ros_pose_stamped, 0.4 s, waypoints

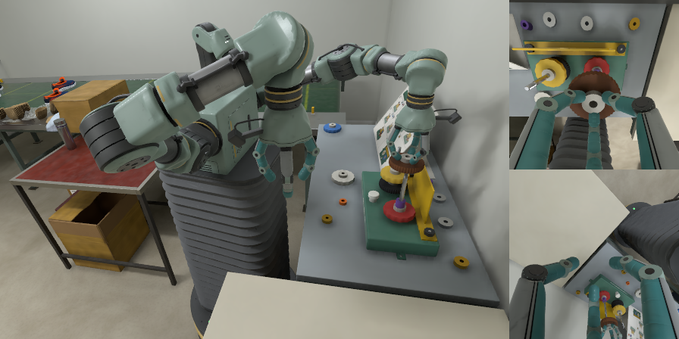R 380 -359 403, 0 0 -100, -34 94 0, 52, tips 0 -34 146, 30 17 146, -29 17 146. L 598 23 264, -1 0 -100, 65 -76 -1, 28, tips 0 22 146, 20 -11 146, -19 -11 146. Base. Camera 541 -806 736, -38 75 -54, 91 39 -10
right_pose: {position: {x: 0.3799, y: -0.3593, z: 0.4030}, orientation: {x: 0.174, y: -0.985, z: 0.000, w: 0.001}}
right_gripper: {position: 0.0515}
right_thumb: {thumb_x: 0.0000, thumb_y: -0.0338, thumb_z: 0.1464}
right_index: {index_x: 0.0296, index_y: 0.0168, index_z: 0.1463}
right_middle: {middle_x: -0.0290, middle_y: 0.0166, middle_z: 0.1463}
left_pose: {position: {x: 0.5982, y: 0.0227, z: 0.2639}, orientation: {x: -0.939, y: -0.345, z: 0.004, w: 0.002}}
left_gripper: {position: 0.0282}
left_thumb: {thumb_x: 0.0000, thumb_y: 0.0215, thumb_z: 0.1459}
left_index: {index_x: 0.0198, index_y: -0.0113, index_z: 0.1463}
left_middle: {middle_x: -0.0191, middle_y: -0.0109, middle_z: 0.1459}
base: {forward: 0.0000, left: 0.0000, turn_left: 0.000}

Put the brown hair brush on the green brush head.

right_pose: {position: {x: 0.3794, y: -0.3581, z: 0.4035}, orientation: {x: 0.174, y: -0.985, z: 0.000, w: 0.001}}
right_gripper: {position: 0.0514}
right_thumb: {thumb_x: 0.0000, thumb_y: -0.0332, thumb_z: 0.1467}
right_index: {index_x: 0.0293, index_y: 0.0164, index_z: 0.1463}
right_middle: {middle_x: -0.0293, middle_y: 0.0166, middle_z: 0.1463}
left_pose: {position: {x: 0.6052, y: 0.0129, z: 0.2625}, orientation: {x: -0.939, y: -0.345, z: 0.001, w: 0.000}}
left_gripper: {position: 0.0133}
left_thumb: {thumb_x: 0.0000, thumb_y: 0.0156, thumb_z: 0.1437}
left_index: {index_x: 0.0097, index_y: -0.0058, index_z: 0.1418}
left_middle: {middle_x: -0.0099, middle_y: -0.0063, middle_z: 0.1420}
base: {forward: -0.0001, left: 0.0000, turn_left: 0.000}
